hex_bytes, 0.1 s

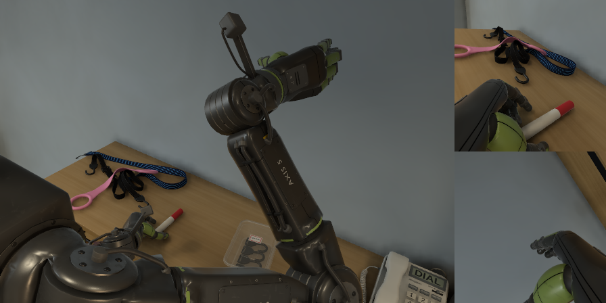R 132 181 628, 7 13 99, 95 -30 -3, 96, tips 15 -12 123, 21 106 124, 4 106 125, -13 107 122, -28 104 102. L -154 737 748, 58 65 50, 63 4 -78, 33, tips 17 -13 124, 15 -80 126, 6 -44 74, -10 -40 66, -21 -39 59. Camera 1535, 3 53 85, 100 -6 0

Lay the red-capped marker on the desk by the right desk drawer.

8008008008008008000008008008008008008008008008008008008008008008008287FE7E6800800800BBC80080D800800800800800800800800800800800800800
